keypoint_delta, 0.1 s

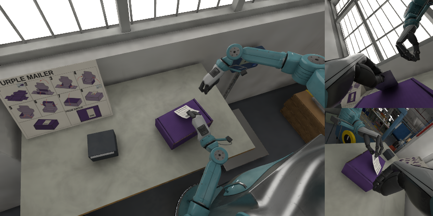R 251 732 551, -3 100 -2, -85 -4 -53, 0, tips 15 40 124, 21 50 125, 4 49 124. L 172 741 422, -23 56 79, 48 77 -41, 0, tips 14 -43 123, 21 -51 126, 3 -54 125. Base. Camera 881, 4 85 52, 100 -5 0

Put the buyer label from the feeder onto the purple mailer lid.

R500500500t500503499i500497499m500500500 L505518492501500499501500499t506474487i498526486m501510495 B500500500
